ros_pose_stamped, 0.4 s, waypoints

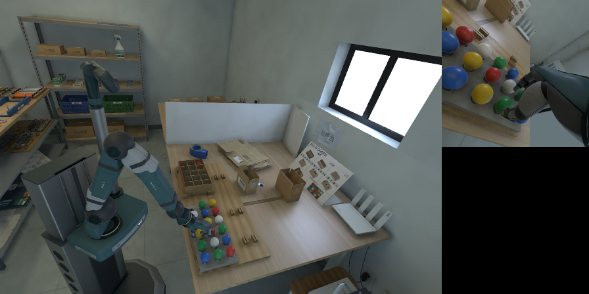R 450 187 859, 9 -3 -100, 87 48 7, 31, tips 16 15 124, 15 79 125, 6 44 74. Base. Camera 692 -426 1761, -27 82 -51, 93 37 10
pose: {position: {x: 0.4498, y: 0.1866, z: 0.8586}, orientation: {x: 0.510, y: 0.859, z: 0.012, w: 0.046}}
gripper: {position: 0.0313}
thumb: {thumb_x: 0.0156, thumb_y: 0.0148, thumb_z: 0.1244}
index: {index_x: 0.0154, index_y: 0.0786, index_z: 0.1253}
middle: {middle_x: 0.0062, middle_y: 0.0436, middle_z: 0.0741}
base: {forward: 0.0000, left: 0.0000, turn_left: 0.000}

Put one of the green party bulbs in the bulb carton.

pose: {position: {x: 0.4551, y: 0.1780, z: 0.8549}, orientation: {x: 0.517, y: 0.855, z: 0.012, w: 0.049}}
gripper: {position: 0.0306}
thumb: {thumb_x: 0.0151, thumb_y: 0.0145, thumb_z: 0.1244}
index: {index_x: 0.0150, index_y: 0.0789, index_z: 0.1253}
middle: {middle_x: 0.0062, middle_y: 0.0436, middle_z: 0.0739}
base: {forward: -0.0001, left: 0.0000, turn_left: 0.000}
